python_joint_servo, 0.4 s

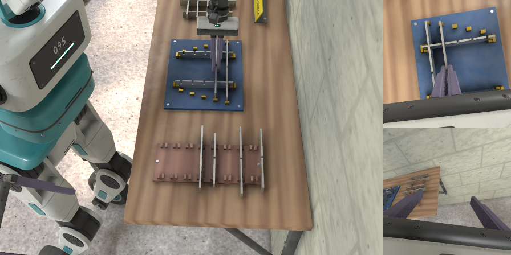R joints -21 46 66 136 -82 87 14, 360 -360 1077, 72 42 -55, 24 -89 -38, 128. L joints 50 86 -62 103 -79 68 -57, 403 398 854, 11 -31 -94, -94 -35 1, 5. Torso joints 351. Base. Camera 781 -628 1921, -26 56 -79, 92 40 -2
right.servo_j([-0.370, 0.811, 1.144, 2.381, -1.425, 1.525, 0.237])
right.gripper.move(0.128)
left.servo_j([0.876, 1.495, -1.083, 1.806, -1.377, 1.187, -0.987])
left.gripper.move(0.005)
torso.move(0.351)
base.move(0.000, 0.000, 0.000)

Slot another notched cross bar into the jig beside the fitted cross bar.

right.servo_j([-0.370, 0.812, 1.143, 2.381, -1.425, 1.525, 0.238])
left.servo_j([0.864, 1.490, -1.090, 1.798, -1.381, 1.168, -0.993])
left.gripper.move(0.019)
